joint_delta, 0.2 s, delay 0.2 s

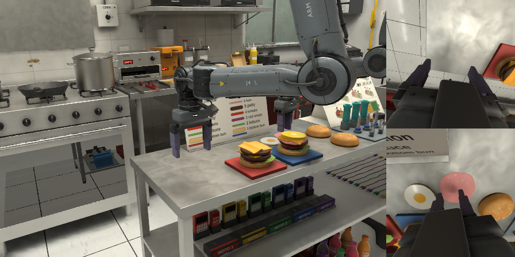R joints 4 3 -6 77 -20 -81 17, 440 -207 842, 0 0 -100, 15 -99 0, 38. L joints -21 -10 23 114 -18 -91 -6, 284 330 916, 0 0 -100, 1 -100 0, 94. Torso joints 630. Base. Camera -453 735 1246, 83 -46 -30, -50 -87 -3

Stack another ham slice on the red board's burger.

R517507483438514550516500 B500500500
